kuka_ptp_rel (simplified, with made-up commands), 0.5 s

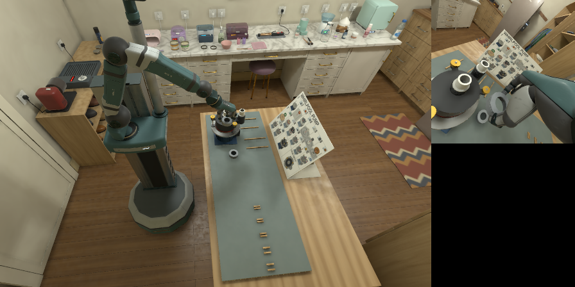R joints -87 13 114 17 -1, 75 532 1138, 1 0 -100, 5 100 0, 32, tips 15 14 124, 15 77 126, 6 45 63. Torso joints 720. Base. Camera 852 393 1921, -62 6 -78, 11 99 0

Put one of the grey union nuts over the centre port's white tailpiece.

PTP_REL {A1 -8.97, A2 1.33, A3 -3.43, A4 2.05, A5 0.24}
GRIP(17.0)
